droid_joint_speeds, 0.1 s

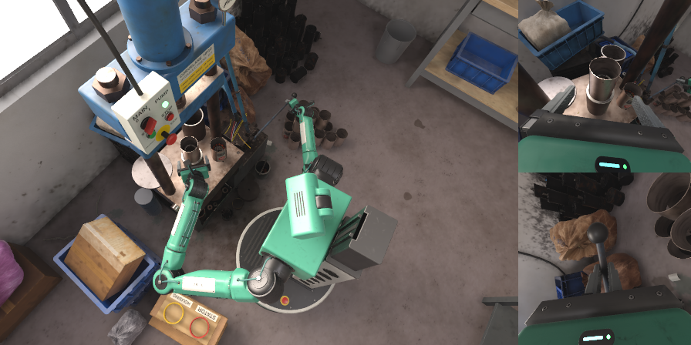R joints 4 19 56 75 -145 44 36, 447 -807 402, 68 -46 -58, -64 3 -77, 13. L joints 61 25 -64 115 38 -62 -144, 603 -61 739, 59 -61 -53, -72 -69 0, 110. Torso joints 333. Base. Camera 134 360 2068, 13 -37 -92, -87 -49 7

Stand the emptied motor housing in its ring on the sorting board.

[0.00, 0.00, 0.00, 0.00, 0.00, 0.00, 0.00, 1.00, -0.01, -0.06, -0.03, -0.12, -0.04, 0.07, -0.03, 0.00, -0.001, 0.000, 0.000, 0.00]
